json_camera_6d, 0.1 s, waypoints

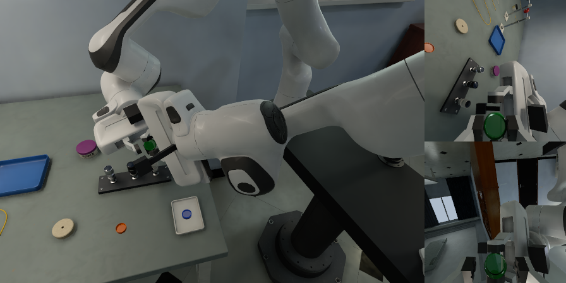R -143 3 541, 51 65 -56, 85 -45 27, 45. L -132 8 521, -82 13 56, -36 -88 -32, 25. Camera 606, 3 -71 -71
{"right": {"position": [-0.143, 0.003, 0.541], "rotation": [0.075, 0.615, 0.785, 0.854, -0.445, 0.268], "gripper": 0.045}, "left": {"position": [-0.132, 0.008, 0.521], "rotation": [-0.447, 0.463, -0.765, -0.361, -0.876, -0.319], "gripper": 0.025}}

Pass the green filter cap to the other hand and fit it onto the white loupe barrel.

{"right": {"position": [-0.153, -0.003, 0.563], "rotation": [0.075, 0.615, 0.785, 0.855, -0.445, 0.267], "gripper": 0.045}, "left": {"position": [-0.130, 0.009, 0.514], "rotation": [-0.450, 0.449, -0.772, -0.364, -0.882, -0.301], "gripper": 0.000}}
